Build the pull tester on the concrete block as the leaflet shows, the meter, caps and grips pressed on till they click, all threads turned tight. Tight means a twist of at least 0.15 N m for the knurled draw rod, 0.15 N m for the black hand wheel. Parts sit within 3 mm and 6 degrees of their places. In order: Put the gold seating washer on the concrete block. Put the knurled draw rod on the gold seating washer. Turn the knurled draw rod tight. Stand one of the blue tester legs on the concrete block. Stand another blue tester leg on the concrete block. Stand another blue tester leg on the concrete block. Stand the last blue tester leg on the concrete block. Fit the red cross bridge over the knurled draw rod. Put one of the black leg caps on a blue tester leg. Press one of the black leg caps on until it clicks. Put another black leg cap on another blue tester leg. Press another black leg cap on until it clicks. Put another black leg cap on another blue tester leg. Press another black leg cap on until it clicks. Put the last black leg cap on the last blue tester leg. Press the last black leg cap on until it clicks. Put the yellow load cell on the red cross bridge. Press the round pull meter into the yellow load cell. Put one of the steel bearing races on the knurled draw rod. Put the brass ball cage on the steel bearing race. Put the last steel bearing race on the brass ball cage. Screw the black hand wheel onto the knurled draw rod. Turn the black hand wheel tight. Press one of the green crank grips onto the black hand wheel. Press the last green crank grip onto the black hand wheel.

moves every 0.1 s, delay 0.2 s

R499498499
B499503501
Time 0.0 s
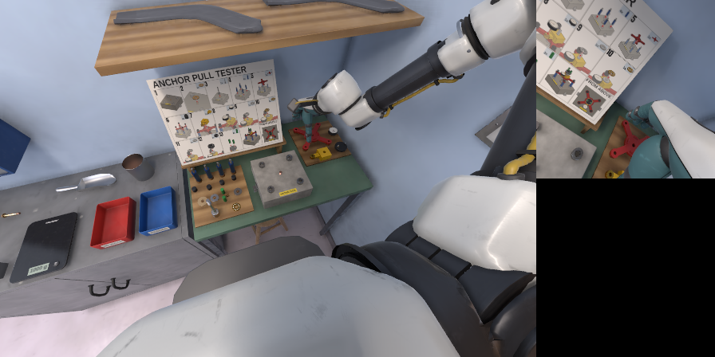C559 R531618372500600500469500595096t515488623i521606624m504606625r487607622l472604602e583512312

B497509504
B494519508
B491528512
R495497496 B488537515
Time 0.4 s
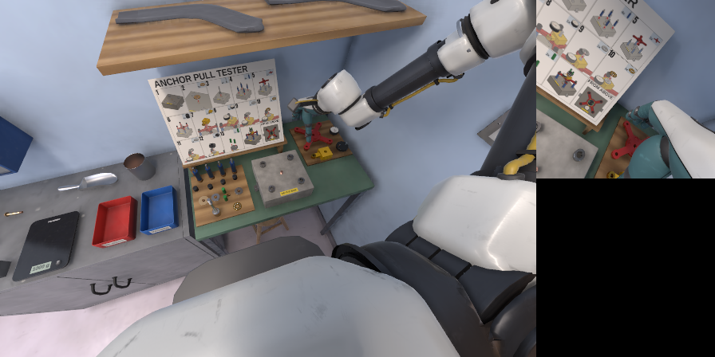C559 R531618372500600499469500595096t515488623i521606624m504606625r487607622l472604602e583512312

B486544518
B484551520
B483555523
B482557524
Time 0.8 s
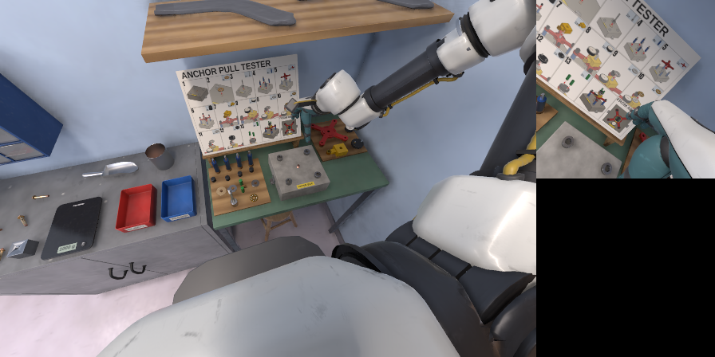C559 R530617371500600500469500595096t515488623i521606624m504606625r487607622l472604602e585512313

B481558524
B481557524
B482554523
B484551521
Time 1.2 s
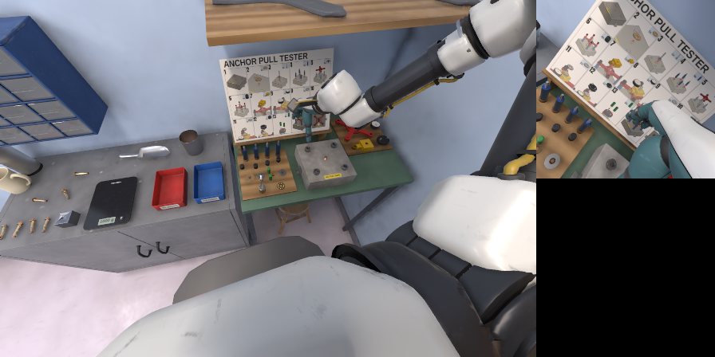C559 R531618372500600500469500595096t515488623i521606624m504606625r487607622l472604602e587512313

B485546519
B488538516
B490530513
B494522509
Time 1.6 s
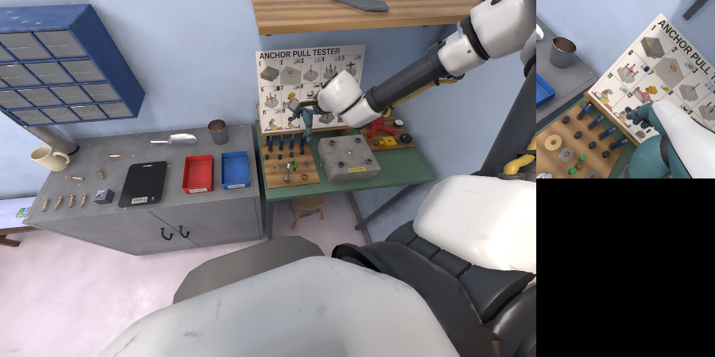C559 R532618372500600500469500595096t515488623i521606624m504606625r487607622l472604602e587513314

B497512505
hold
hold
hold
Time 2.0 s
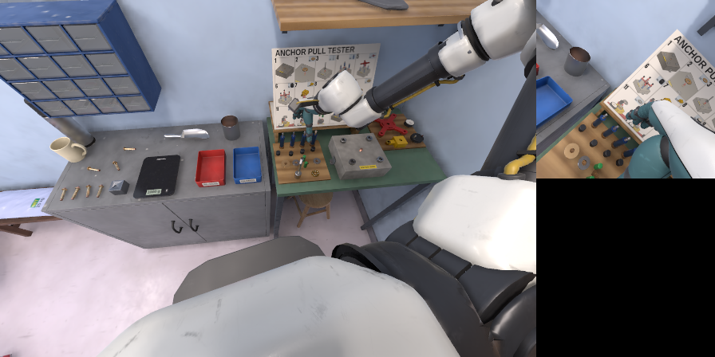C559 R532617372500600500469500595096t515488623i521606624m504606625r487607622l472604602e586513313

hold
hold
hold
hold
